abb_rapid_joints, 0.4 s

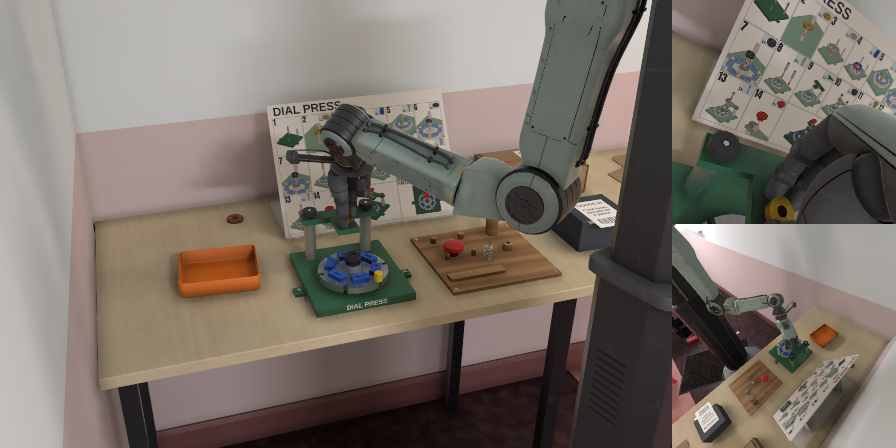R joints -22 1 100 -34 -81 60, 570 83 916, 1 -2 -100, 79 -61 2, 17, tips 20 37 148, 30 72 149, 8 74 150, -13 52 68. Torso joints 808. Base. Camera -532 768 1588, 76 -45 -47, -52 -85 -1
MoveAbsJ [-22.4,1.2,100.3,-33.6,-81.3,59.5], vmax, fine, tool0;
g_MoveTo 16.8;
Set_thumb [19.5,37.2,148.2];
Set_index [30.3,72.0,149.5];
Set_middle [8.0,74.3,149.7];
Set_ring [-13.3,52.1,67.8];
Set_torso [808.0];
Set_base [0.0,0.0,0.0];

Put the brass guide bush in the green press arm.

MoveAbsJ [-22.3,1.2,100.1,-33.5,-81.1,59.5], vmax, fine, tool0;
g_MoveTo 1.9;
Set_thumb [20.0,53.6,143.2];
Set_index [29.2,65.5,147.4];
Set_middle [7.6,64.5,145.7];
Set_ring [-13.3,52.2,67.8];
Set_base [0.2,0.0,0.0];
